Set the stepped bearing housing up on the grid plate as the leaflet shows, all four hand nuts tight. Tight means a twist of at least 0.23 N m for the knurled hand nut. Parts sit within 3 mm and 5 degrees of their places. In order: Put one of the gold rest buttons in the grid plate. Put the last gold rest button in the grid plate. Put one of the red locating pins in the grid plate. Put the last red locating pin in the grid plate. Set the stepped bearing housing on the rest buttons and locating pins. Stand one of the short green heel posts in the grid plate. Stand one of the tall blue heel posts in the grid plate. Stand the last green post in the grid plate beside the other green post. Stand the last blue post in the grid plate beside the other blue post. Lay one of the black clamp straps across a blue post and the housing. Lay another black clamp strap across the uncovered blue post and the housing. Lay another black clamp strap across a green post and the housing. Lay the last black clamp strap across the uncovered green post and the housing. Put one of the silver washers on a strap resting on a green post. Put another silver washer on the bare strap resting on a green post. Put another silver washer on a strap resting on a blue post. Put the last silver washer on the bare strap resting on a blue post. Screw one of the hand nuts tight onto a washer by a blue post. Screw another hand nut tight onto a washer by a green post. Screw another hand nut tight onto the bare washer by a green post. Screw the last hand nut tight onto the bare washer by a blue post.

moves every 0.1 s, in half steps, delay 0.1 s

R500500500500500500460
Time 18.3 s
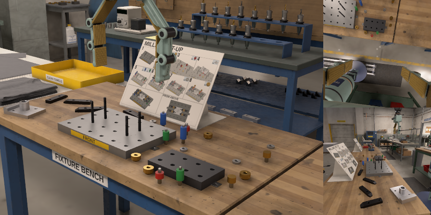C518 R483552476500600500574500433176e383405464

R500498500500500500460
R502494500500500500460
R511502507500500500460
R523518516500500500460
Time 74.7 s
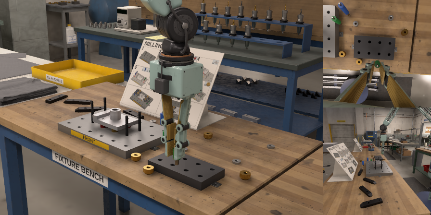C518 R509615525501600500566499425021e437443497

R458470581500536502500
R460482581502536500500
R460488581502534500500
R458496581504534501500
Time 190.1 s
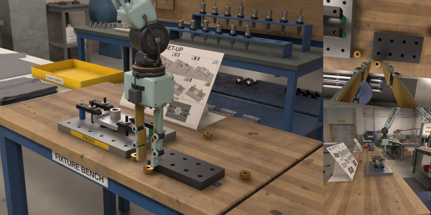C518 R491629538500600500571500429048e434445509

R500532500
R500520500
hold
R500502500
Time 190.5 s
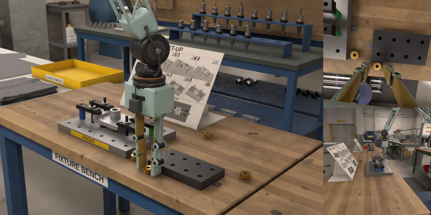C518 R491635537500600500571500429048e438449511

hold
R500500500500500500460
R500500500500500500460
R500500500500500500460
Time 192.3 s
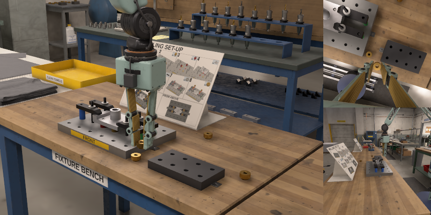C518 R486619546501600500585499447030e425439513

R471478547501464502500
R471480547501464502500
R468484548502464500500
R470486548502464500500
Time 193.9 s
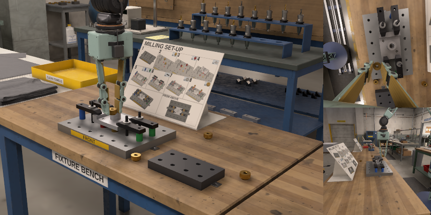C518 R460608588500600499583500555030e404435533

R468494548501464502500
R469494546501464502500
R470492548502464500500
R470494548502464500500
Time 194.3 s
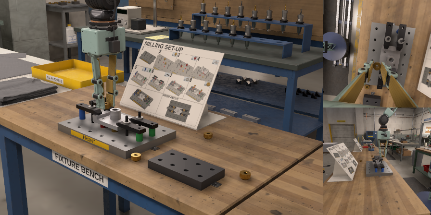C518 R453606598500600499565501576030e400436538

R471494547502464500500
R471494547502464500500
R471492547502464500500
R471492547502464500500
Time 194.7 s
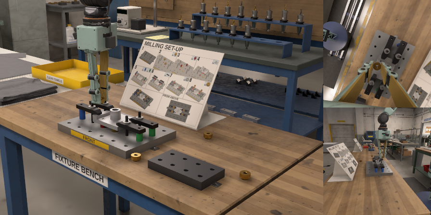C518 R447605608500600500542500591030e396437543

R471494547501464502500
R474494541501470502500
R478496534502474500500
R484496525502480500500
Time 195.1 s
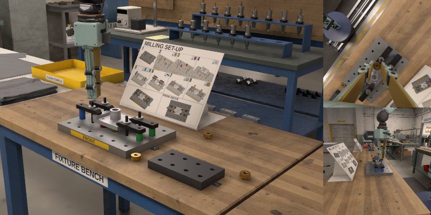C518 R441604618500600499518501598030e392438548

R490500516502488500500
R496504507500494500500
R497508503
hold
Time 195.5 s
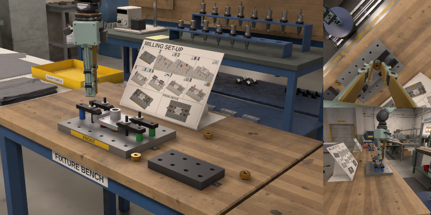C518 R439603622500600500508500600030e391439550

R500502500502500500500
hold
hold
hold
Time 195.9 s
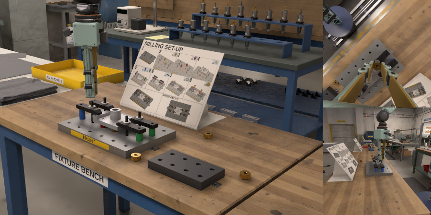C518 R439604622500600500507500600030e391439550

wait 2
R498508500
R498516500
R500524500
R500526500
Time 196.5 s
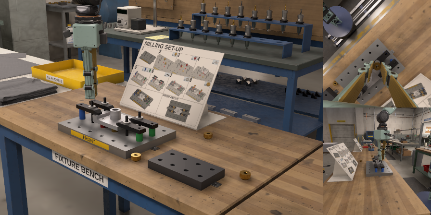C518 R438605622500600500507500600030e391440551

R500526502
R500522500
hold
hold
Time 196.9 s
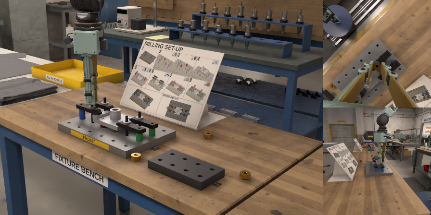C518 R439611622500600500507500600030e393443553

R500504500500534500500
R500504500500568500500
R500504500500582500500
R500504500500582500500
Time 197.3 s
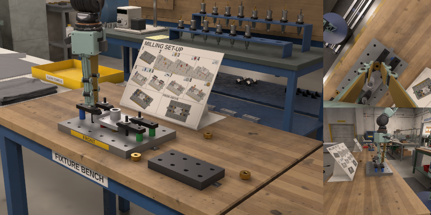C518 R439611622500600500531500595030e393443553

R500504500500582500500
R500504500500582500500
R500504500500584500500
R500504500500584500500
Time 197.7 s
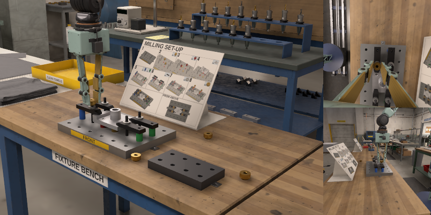C518 R439611622500600500580500561030e393443553

R500504500500582500500
R500504500500582500500
R500504500500582500500
R498504500502582500500
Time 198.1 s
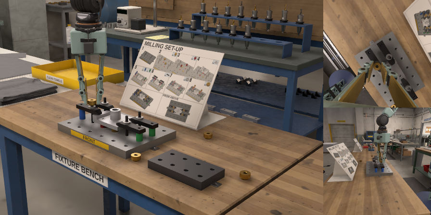C518 R439611622500600500600500504030e393443553

R498504500502582500500
R498504500500582500500
R500504500498582501500
R498502500500584502500
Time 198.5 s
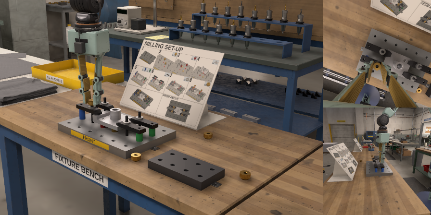C518 R439611622501600501588500453030e393443553

R498502500500584500500
R498502500500582500500
R498504500500582502500
R498504500500582500500
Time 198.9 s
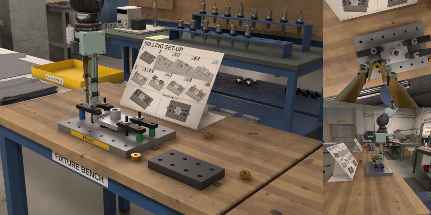C518 R439612622501600500544500410030e393443553

R498502500500582500500
R498504500502582500500
R498504500501582502500
R498502500501584502500
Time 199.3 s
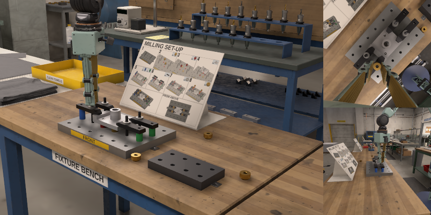C518 R439612622501600500485500401030e393443553

R498502500500584500500
R498502500500582500500
R498502500500582500500
R498502500502582500500
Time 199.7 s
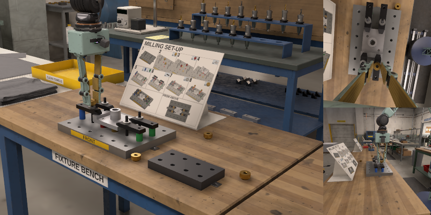C518 R439612622501600500431500428030e393443553

R498502500502582500500
R500502500502582500500
R500502500500582500500
R500502500500582500500
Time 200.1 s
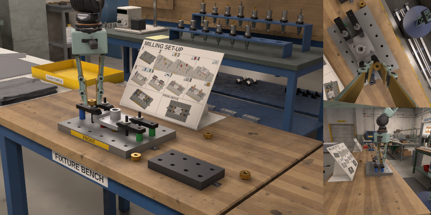C518 R439612622500600500401500488030e393443553

R498502501500564500500
R498502500500532500500
hold
R500502500
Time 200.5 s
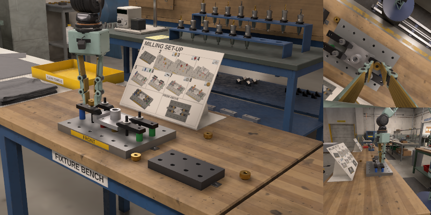C518 R439612622500600500405500532030e393443553

hold
R500504500500500500510
R500504500500500500508
hold
hold
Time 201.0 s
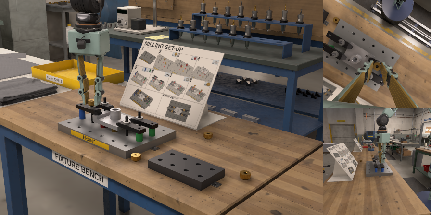C518 R439612622500600500405500532038e393443553

R500498500500480500500
R500498500500448500500
R500500500500426500500
R500500500500418500500
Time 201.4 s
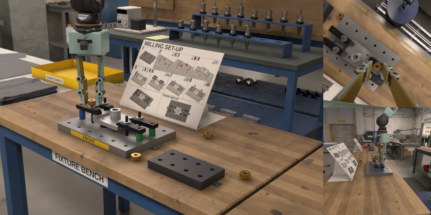C518 R439612622500600500401500515038e393443553

R500500502500418500500
R500500500500418500500
R500500500500418500500
R500500500500418500500
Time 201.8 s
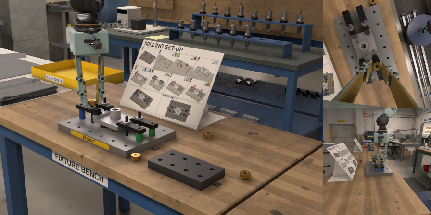C518 R439612622500600500407500462038e393443553

R500500500500420500500
R500500500500420500500
R500500500500418502500
R500500500500418500500
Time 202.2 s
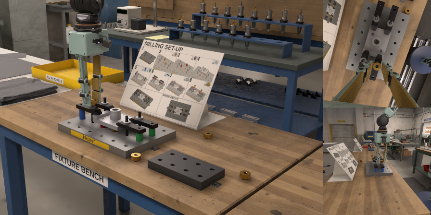C518 R439612622500600500452500412038e393443553

R500500500500418500500
R500500500500418500500
R502500500500418500500
R500500500500418500500
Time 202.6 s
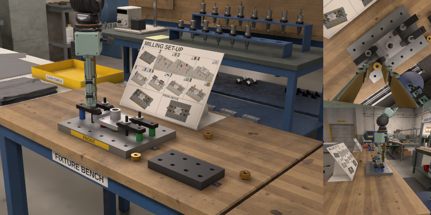C518 R438612622500600500504500400038e393443553

R500500500500418500500
R500500500500420500500
R500500500500420500500
R500500500500418500500
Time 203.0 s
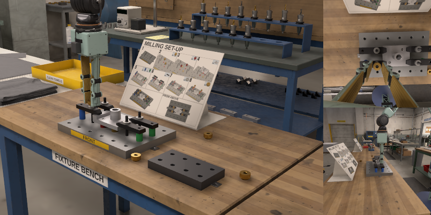C518 R439612622500600500567500426038e393443553

R500500500500418500500
R500500500500420500500
R500500500500420500500
R500500500500418500500
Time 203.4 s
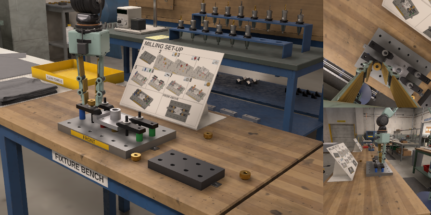C518 R439612622500600500596500471038e393443553

R500500500500418500500
R500500500500418500500
R500500500500418500500
R500500500500420500500
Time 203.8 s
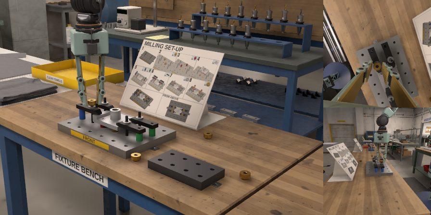C518 R439612622500600500592500538038e393443553

R500500500500420500500
R500500500500418500500
R500500500500418500500
R500500500500418500500
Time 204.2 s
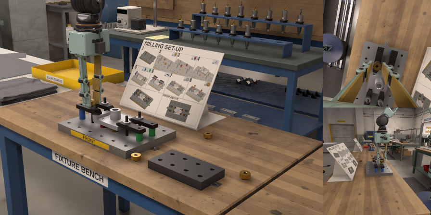C518 R439612622500600500553500584038e393443553

R500500500500420500500
R500500500500420500500
R500500500500418500500
R500500500500418500500
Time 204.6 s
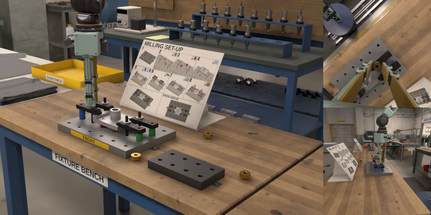C518 R439612622500600500495500600038e393443553

R500500500500418500500
R500500500500424500500
R500500500500452500500
hold
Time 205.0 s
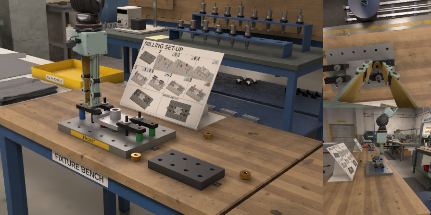C518 R439612622500600500439500580038e393443553

hold
R500500500500502500462
hold
hold
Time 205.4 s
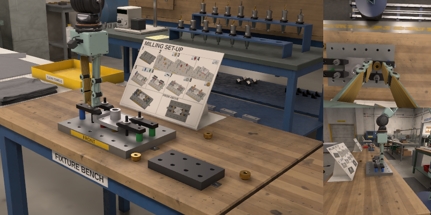C518 R439612622500600500434500575038e393443553

hold
hold
hold
R500500500500506500500
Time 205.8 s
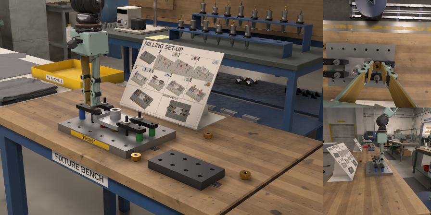C518 R439612622500600500434500575030e393443554

R500500500500534500500
R500500500500564500500
R500500500500578500500
R500500500500582500500
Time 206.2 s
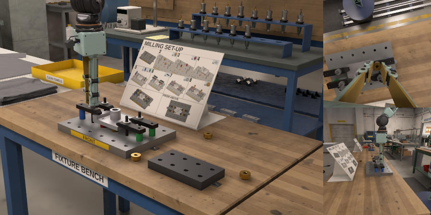C518 R439612622500600500461500592030e393443554

R500500500500582500500
R500500500500582500500
R500500500500582500500
R500500500500582500500
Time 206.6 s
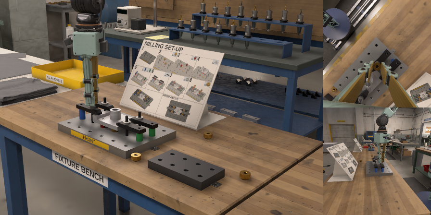C518 R439612622500600500522500598030e393444554

R500500500500582500500
R500500500500582500500
R500500500500582500500
R500500500500580500500
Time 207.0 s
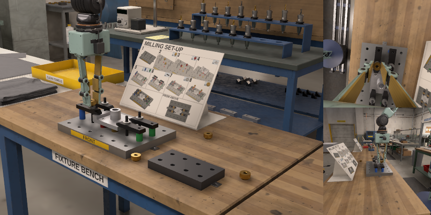C518 R439612622500600500569500573030e393444553

R500500500500580500500
R500500500500582500500
R500500500500582500500
R500500500500582500500
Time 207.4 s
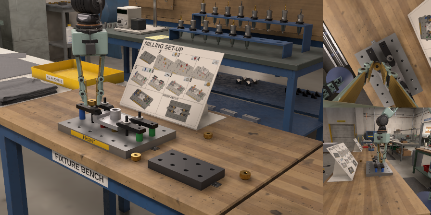C518 R439612622500600500598500520030e393443553

R500500500500582500500
R500500500500582500500
R500500500500582500500
R500500500498582500500
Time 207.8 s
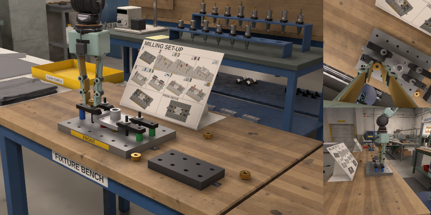C518 R439612622500600500592500460030e393443553

R500500500498580500500
R500500500500582500500
R500500500500582500500
R500500500500582500500
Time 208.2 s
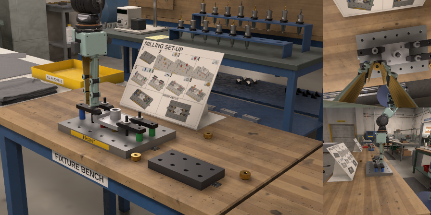C518 R439612622500600500545500411030e393444553

R500500500500582500500
R500500500500582500500
R500500500500582500500
R500500500500580500500
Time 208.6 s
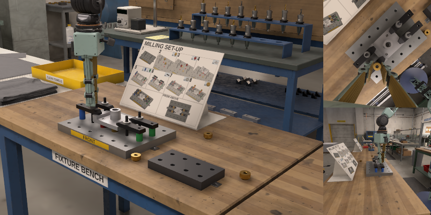C518 R439612622500600500485500401030e393444553

R500500500500580500500
R500500500500582500500
R500500500500582500500
R500500500500582500500
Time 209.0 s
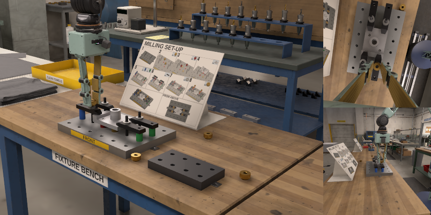C518 R439612622500600500431500428030e393444553

R500500500500582500500
R500500500500582500500
R500500500500582500500
R500500500500580500500
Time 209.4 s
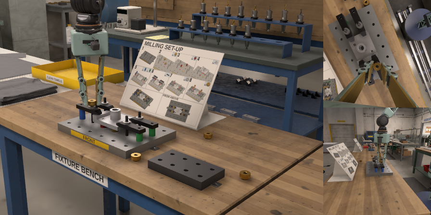C518 R439612622500600500402500481030e393443553

R500500500500580500500
R500500500500564500500
R500500500500532500500
hold
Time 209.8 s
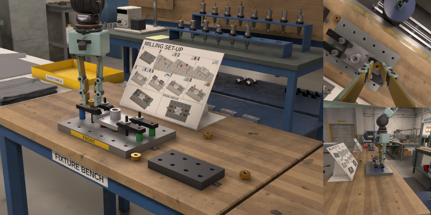C518 R439613622500600500405500531030e393443553

hold
R500500500500500500510
R500500500500500500508
hold
hold
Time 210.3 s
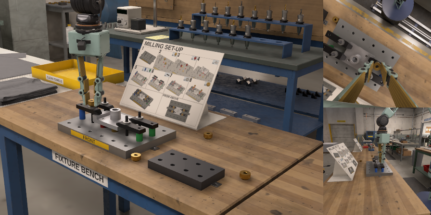C518 R439613622500600500405500532034e393443553

R500498500500494500500
R500500500500466500500
R500500500500434500500
R500500500500420500500
